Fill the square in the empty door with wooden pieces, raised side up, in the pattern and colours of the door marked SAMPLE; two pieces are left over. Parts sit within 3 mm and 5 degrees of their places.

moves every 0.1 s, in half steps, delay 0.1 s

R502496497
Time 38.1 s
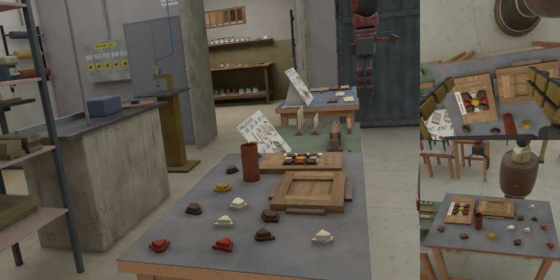C512 R626550569500600500457500410132e651412493

B502495500
B507484499
B513469499
B518457499
B521450498
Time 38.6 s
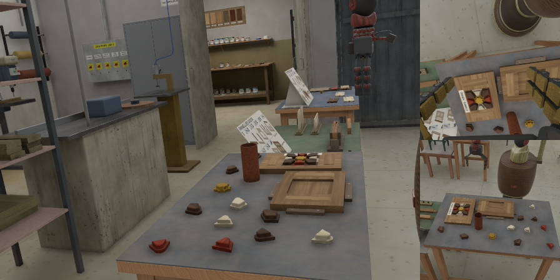C512 R627549574500600501456501410132e651412500

B522450498
R501496496 B519456498
B513468499
B506483499
hold
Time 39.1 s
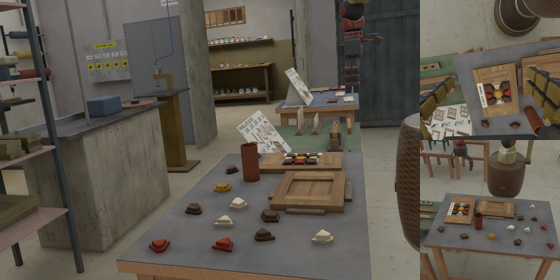C512 R629550602500600499456499410132e653412524

hold
hold
hold
hold
hold
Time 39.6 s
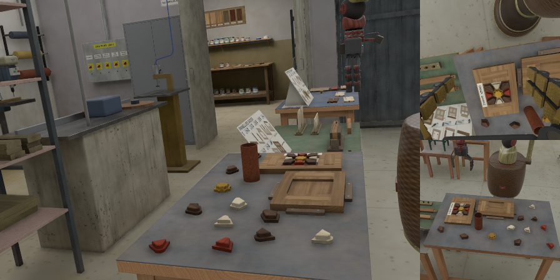C512 R629550601500600500456500410132e653412526

hold
hold
hold
hold
R496500499500500500460
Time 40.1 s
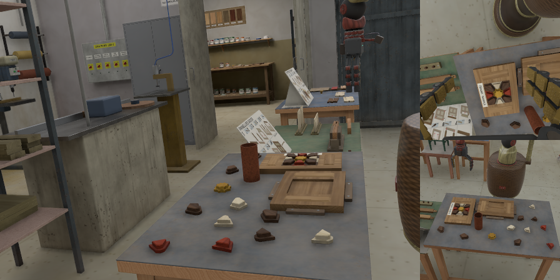C512 R629550601500600500456500410132e653412526

R486504500500500500460
R464514502500500500460
R441524506
R416534510
R401540515502502501460
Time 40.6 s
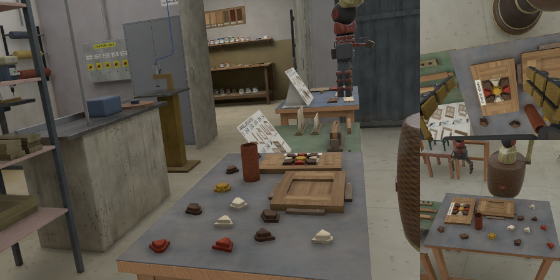C512 R623553602501600500456500410130e650414530

R392544516502502501460
R392544516501502503460
R391544518501500503460
R393544519501500503467
R392544521
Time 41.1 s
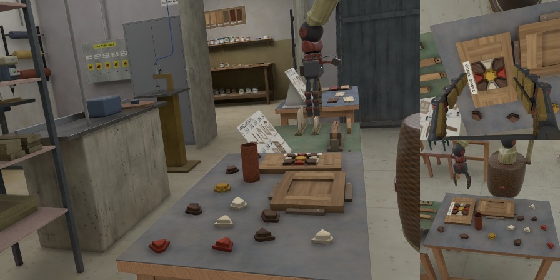C512 R592566608501600500454500411085e634423543

R392544524
R391546525502502504500
R393546526
R393544526
R392542528
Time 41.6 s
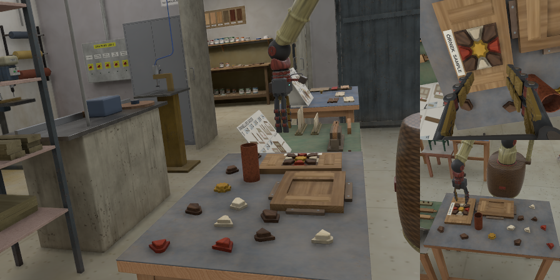C512 R564579614501600499454500411066e616438554

R393544526502502501500
R393546526
R392546521
R391546515
R392550506502502504500
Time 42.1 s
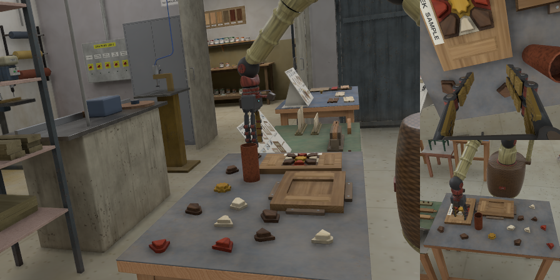C512 R536591621501600499453500412066e598457561

R396552500
R416550492
R437540489
R466524489
R485510494
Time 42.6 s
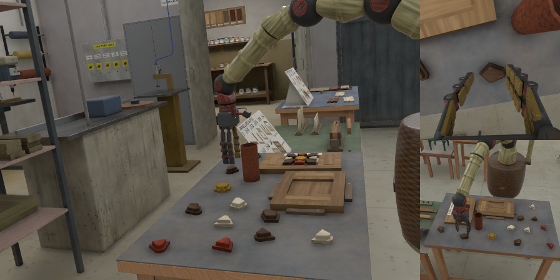C512 R515603620501600500452500412066e584478562

hold
R501500498
hold
hold
hold
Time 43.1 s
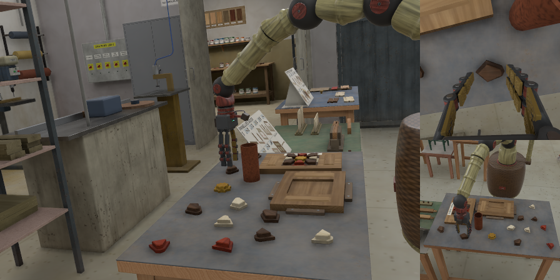C512 R513605620500600500452500412066e583480562

hold
R504494498
R505492496
R505492496
hold
hold
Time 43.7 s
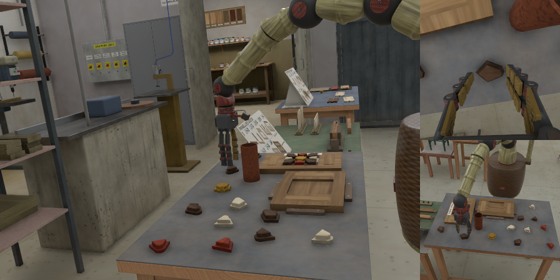C512 R514605620500600500452500412066e583480562

R497504501
R494512501500502500500
R497520501
R501520498500500500478
R501514498
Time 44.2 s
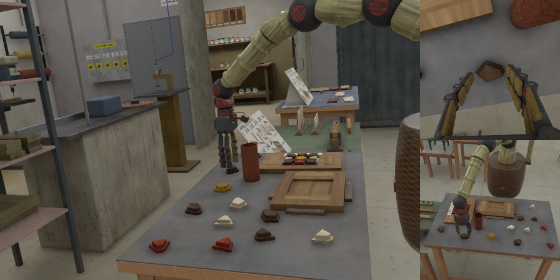C512 R513608620500600500451500413066e582483563

R502510497
R502504497
hold
hold
hold
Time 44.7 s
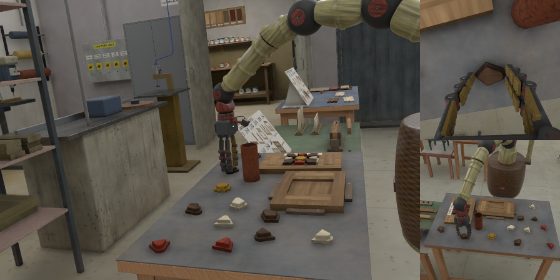C512 R513611620500600500452500413062e582485563

hold
hold
R501486498
R501472498500500500504
R506454499
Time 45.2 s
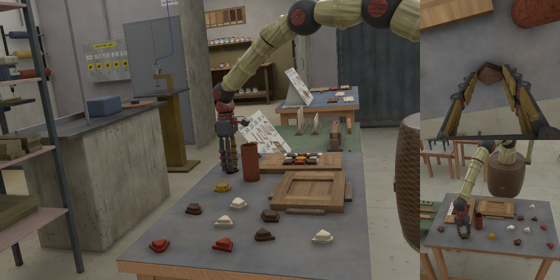C512 R513611620500600500452500413051e582484563

R516446498500496500500
R537446503500490500500
R563456504500484500500
R593472502500476500500
R610486495498470499500
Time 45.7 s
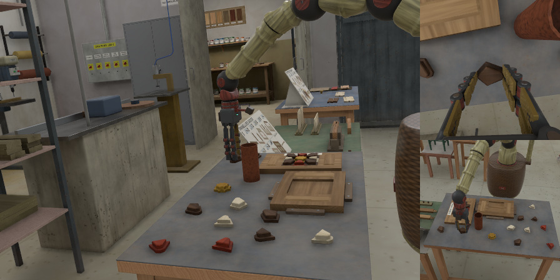C512 R520599621500600500457500410051e587473562

R617494478499466497500
R610496459499466497500
R595496431501466498500
R579496409498466499500
R559496392499464497500
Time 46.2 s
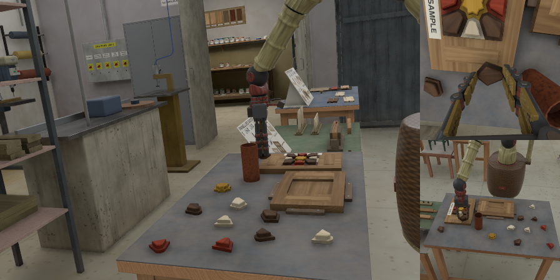C512 R547598614499600500485500401051e601456559

R541496386499466497500
R528496381498466499500
R523496378498466499500
R521498376498466499500
R522500379498466499500
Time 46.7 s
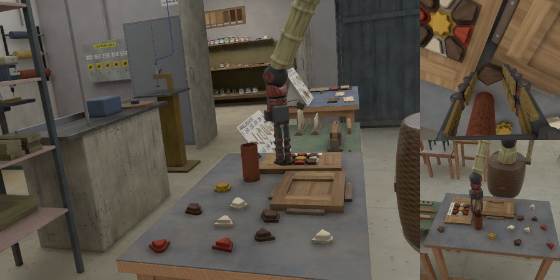C512 R557598588500600501513501401051e605443545

R527504393497468501500
R530510409497472501500
R527514439497482501500
R519516465498490499500
R509512487498494499500
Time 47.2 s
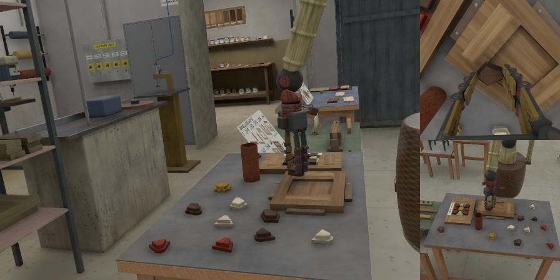C512 R563600561500600501539500408051e605439533

R505508496
hold
R504498501
hold
R503498499
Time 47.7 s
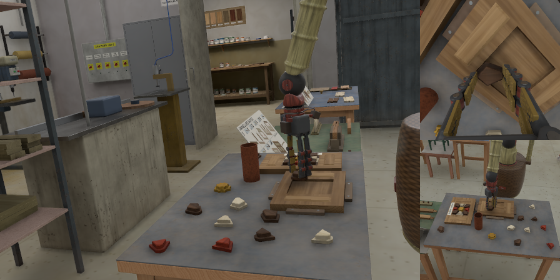C512 R565603558501600500543500409051e604440533

hold
hold
R501498503
hold
hold
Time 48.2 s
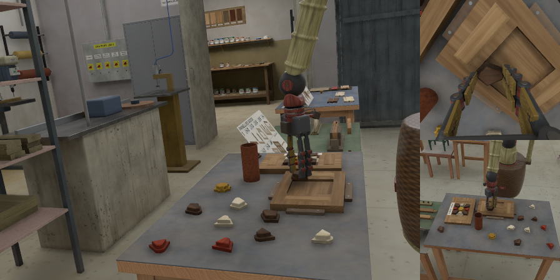C512 R565603558501600500542500409051e604440533

hold
R501504498
R498512499502500501500
R500516500
R501516498
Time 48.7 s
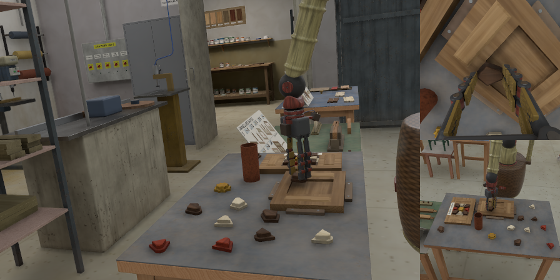C512 R565605558500600500542500409051e603441534

R503512499499500502500
R503508499
R502504501
hold
hold
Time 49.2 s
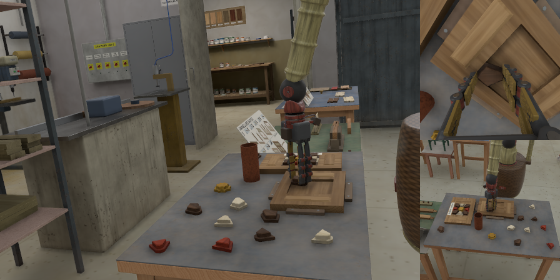C512 R565608558500600500542500409051e601444535

hold
hold
hold
R502494501
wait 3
R502500501
R502504501
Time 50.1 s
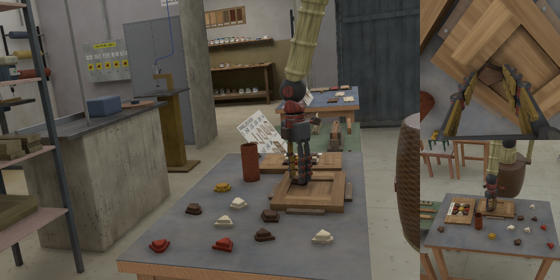C512 R565608558500600500543500409051e602443535

hold
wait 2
R502498501500500500510
R502498501500500500508
hold
hold
